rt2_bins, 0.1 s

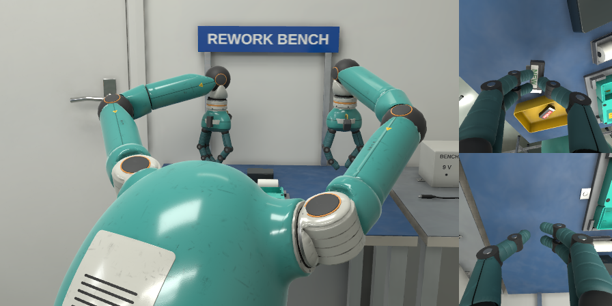R 603 -33 913, 1 1 -100, -55 84 0, 14, tips 0 -16 145, 12 15 147, -12 15 147. L 525 324 880, -7 0 -100, 9 -100 0, 5, tips 0 11 144, 12 -11 146, -12 -11 146. Base. Camera -773 -641 1309, 79 56 -24, 58 -82 0

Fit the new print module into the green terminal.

0 128 128 128 128 128 128 225 128 128 128 128 128 128 128 128 128 127 123 128 128 129 142 255 128 128 128 128 128 128 128 128 128 128 128 128
